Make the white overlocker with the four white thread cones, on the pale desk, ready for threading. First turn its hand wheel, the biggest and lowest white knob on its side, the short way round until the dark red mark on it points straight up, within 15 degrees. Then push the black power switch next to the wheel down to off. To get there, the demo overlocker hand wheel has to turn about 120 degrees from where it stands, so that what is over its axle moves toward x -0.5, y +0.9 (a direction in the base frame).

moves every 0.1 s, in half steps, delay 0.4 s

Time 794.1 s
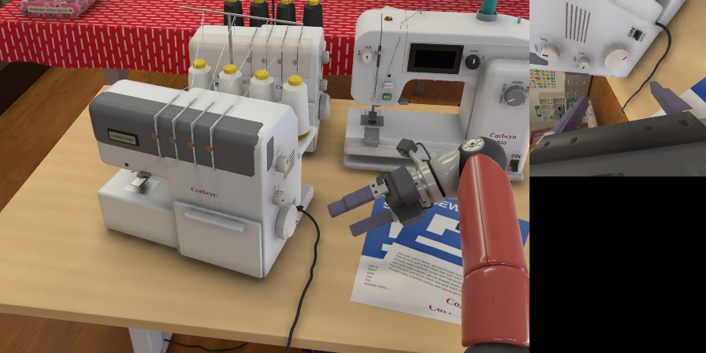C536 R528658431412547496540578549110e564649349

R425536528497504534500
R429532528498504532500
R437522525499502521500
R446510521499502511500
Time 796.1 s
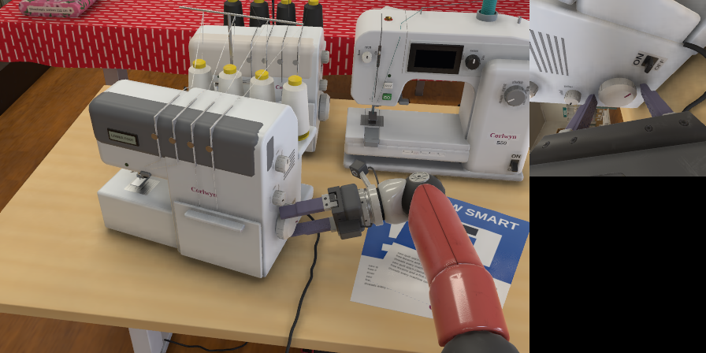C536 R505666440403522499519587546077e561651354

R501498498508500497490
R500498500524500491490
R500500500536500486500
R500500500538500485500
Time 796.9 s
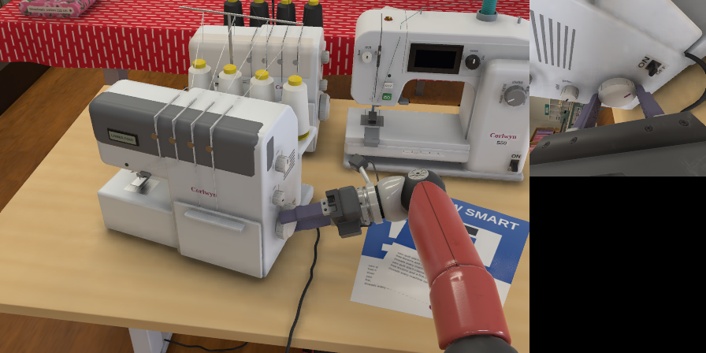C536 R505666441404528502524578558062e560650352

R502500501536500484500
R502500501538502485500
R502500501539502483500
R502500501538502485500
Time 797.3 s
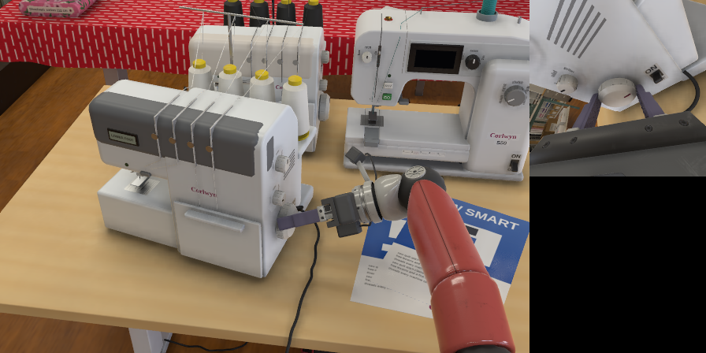C536 R505666441408538512532553578062e559648347

R502498501536502484500
R502498501536502484500
R502498501537502482500
R502498501539502483500
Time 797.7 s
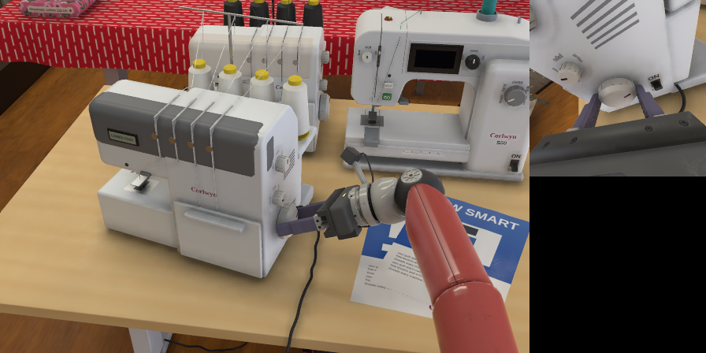C536 R505666441412543522536529589062e559646341

R502498501538502485500
R502498501538502485500
R502498501538502485500
R502498501538502485500
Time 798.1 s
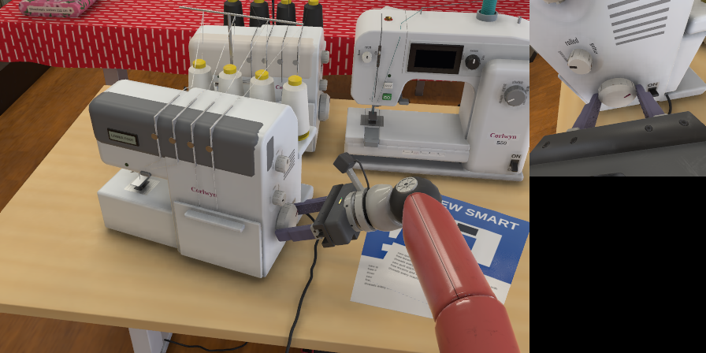C536 R505666441418545536538496592062e558645334

R502498501537502487500
R502498501537502487500
R502498501538504485500
R502498501538504485500
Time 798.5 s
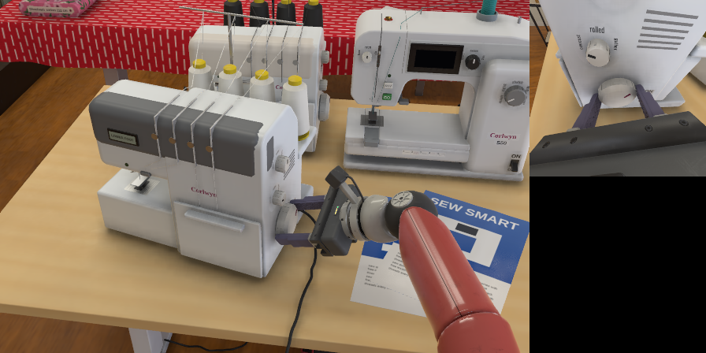C536 R505666441423543548536466587062e558643327

R502498501537504487500
R502498501537502487500
R502496501537502487500
R502496501538502485500
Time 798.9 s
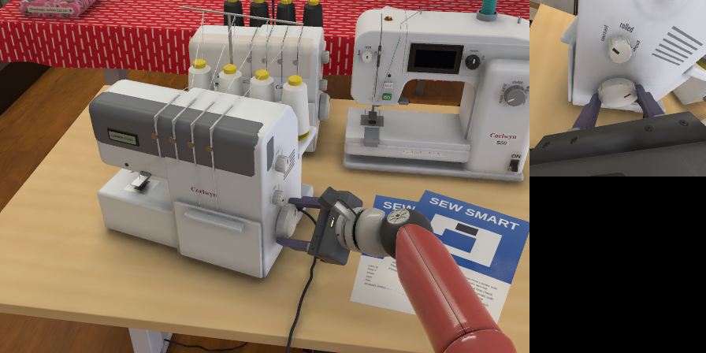C536 R505666442428537559530440574062e558643321

R502498501529502490500
R502498501515502496500
hold
R502498501502502501500
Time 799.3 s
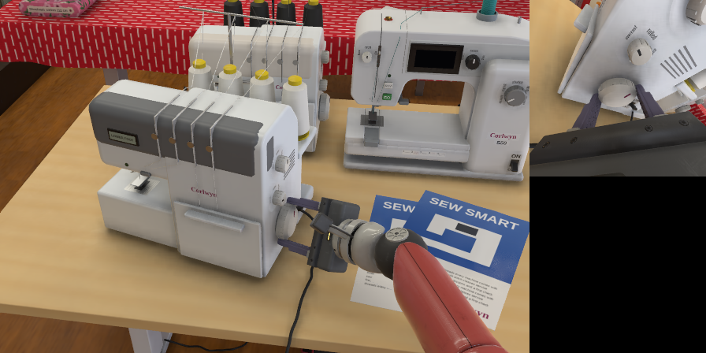C536 R505666442431527568522419555062e559643317

hold
hold
R502498501501502503515
hold
hold
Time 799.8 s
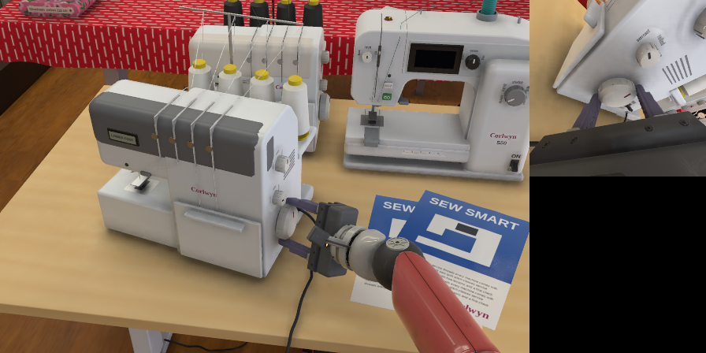C536 R505666442433523570518413546062e559643315

hold
R509498495491500505500
R520498490478500509500
R534498485467500513500
R542500482462500515500
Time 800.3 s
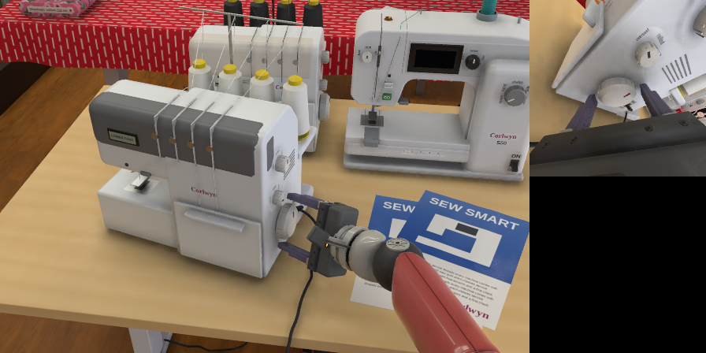C536 R505666442433523571519413546077e559643315

R536500486469500514500
R520500492
hold
R500500500500500500500
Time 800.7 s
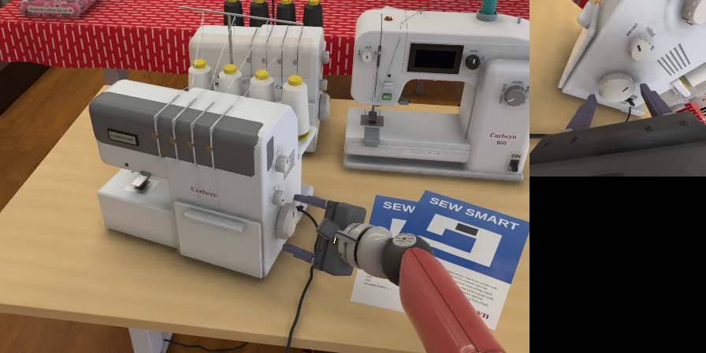C536 R508666441432527568523419554077e559643314

hold
hold
hold
R507496514486500507460
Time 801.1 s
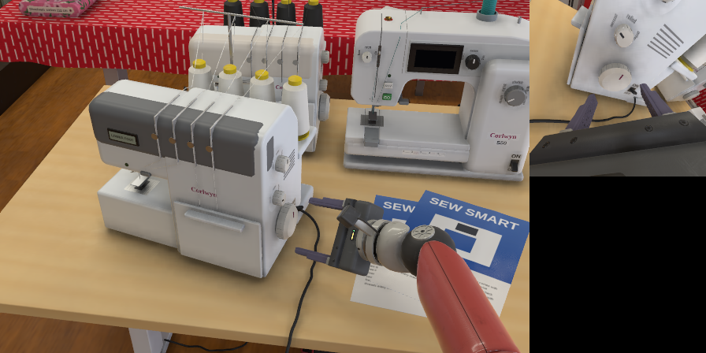C536 R514666438430533563529432567077e559643314

R513492528469500514460
R517492539463498518460
R515492538463498518460
R512492539463500518460
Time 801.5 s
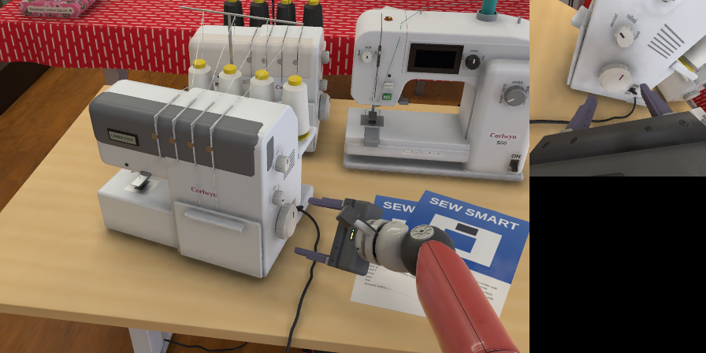C536 R513666439430533563529433568076e559643314

R506492538463500518500
R494494535463498518500
R484498530465498519500
R475502524465500519500
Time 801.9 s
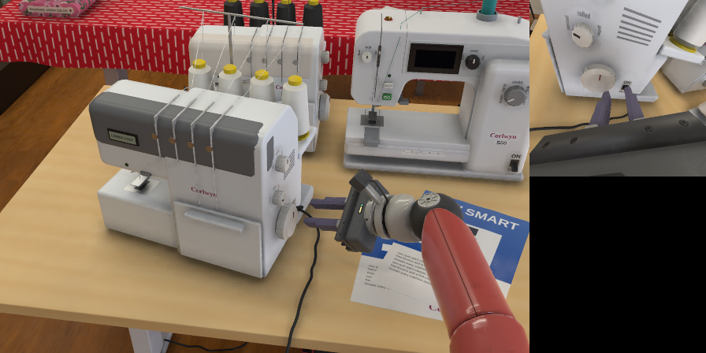C536 R516665446425539554535453581025e559643327

R474506517465500517500
R480514508478500509500
R492520503
R496522498
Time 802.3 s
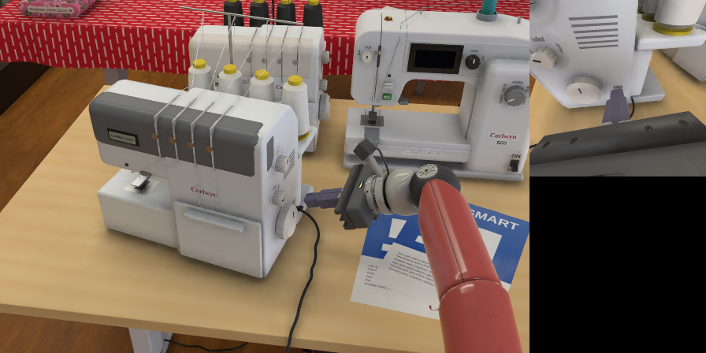C536 R514664454419542541539485591000e559646341

R501522498
R503522499500500500500
R503514499
R512504494
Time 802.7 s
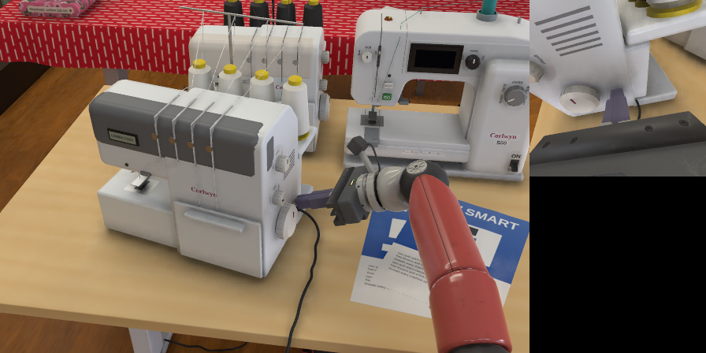C536 R511668456417542535539500592000e559649348

R522498491
R536486484
R543476480
R531482486
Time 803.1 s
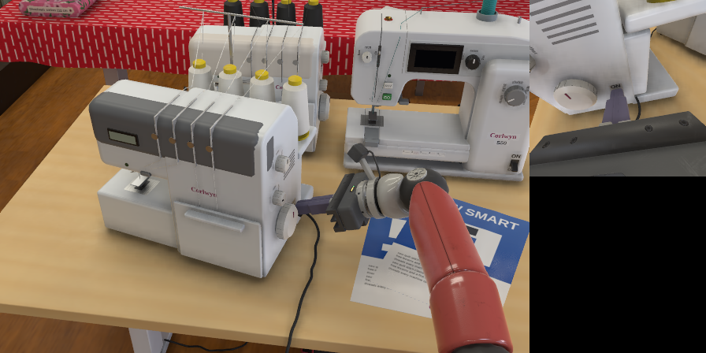C536 R511670456416542536539500592000e559648348

R512492494
R501498498
hold
R504496495500500500540
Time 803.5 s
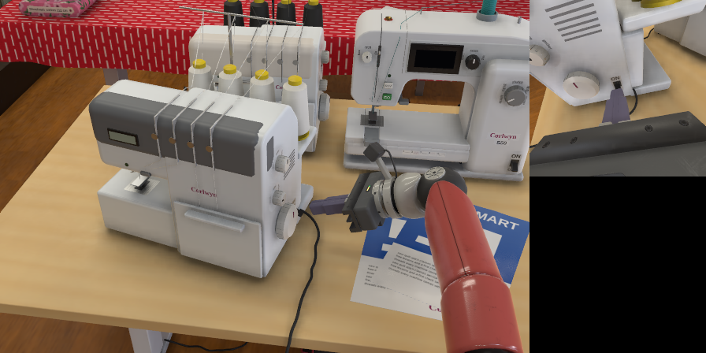C536 R518668453417542536539500592000e560648345

R523482480500500500540
R541466464502500501540
R550458455502500501540
R547462456500500500540
R539470465498500499540
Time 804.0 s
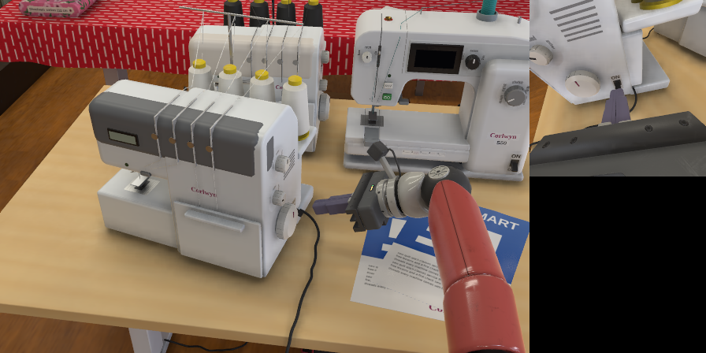C536 R519668452417542535539500592006e560647345

R527476475500500500540
R515488487500498500532
R505494494
R501498498500500500500
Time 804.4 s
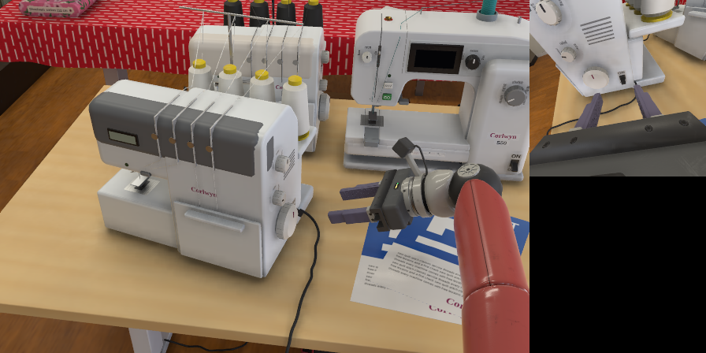C536 R528660444417542536539500592064e562646338

hold
R499498497
hold
hold
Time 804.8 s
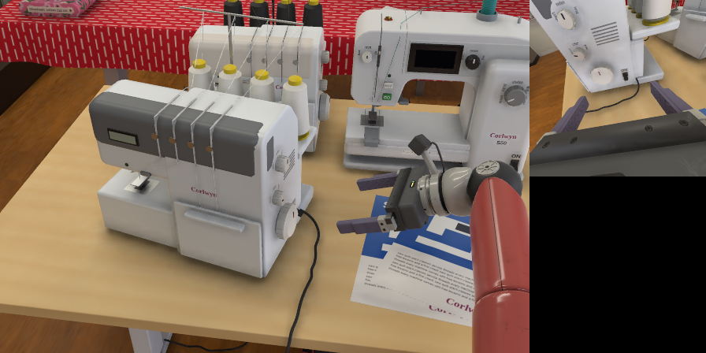C536 R532657441416542535539500592110e563645336

hold
hold
hold
hold
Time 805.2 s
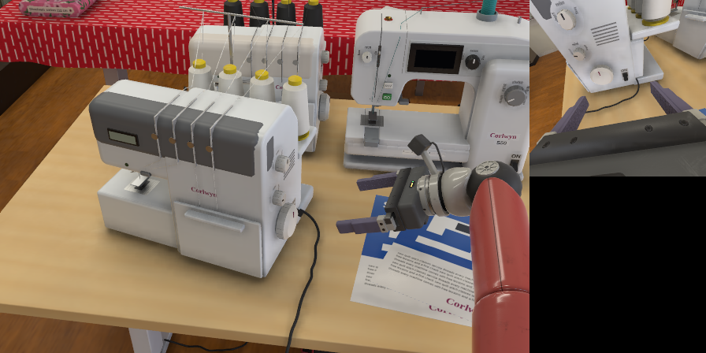C536 R532657441417542535539500592110e562645336

hold
hold
hold
hold
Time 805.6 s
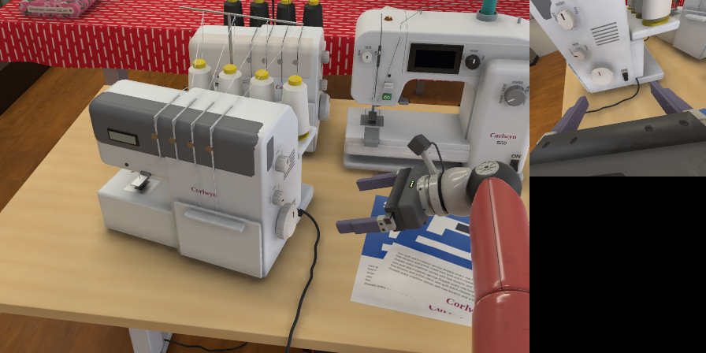C536 R532657441417542535539500592110e562645336

hold
hold
hold
hold
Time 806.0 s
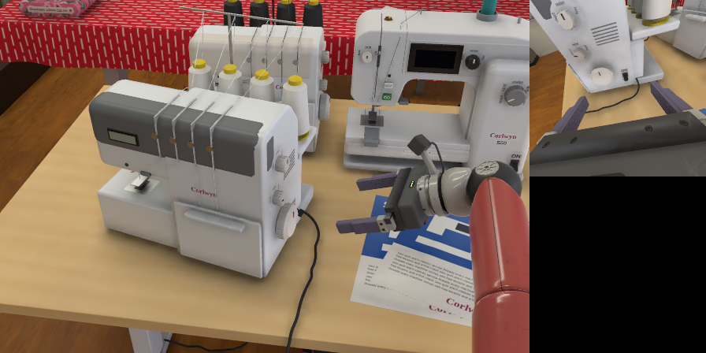C536 R532657441417542535539500592110e562645336

done
